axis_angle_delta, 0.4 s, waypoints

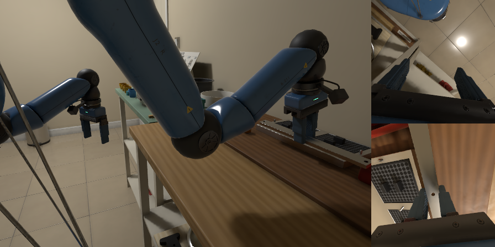R 529 -446 934, 19 -10 -98, -86 46 -21, 26. L 345 240 819, 0 0 -100, -9 100 0, 94. Base. Camera -90 -515 1150, 76 56 -32, 60 -80 1

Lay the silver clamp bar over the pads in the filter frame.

right position: 11.0 0.0 1.6; rotation: 0.48 0.88 -0.01 11.3; gripper: 1.6
left position: 0.0 0.0 0.0
base: 0.0 0.0 0.0
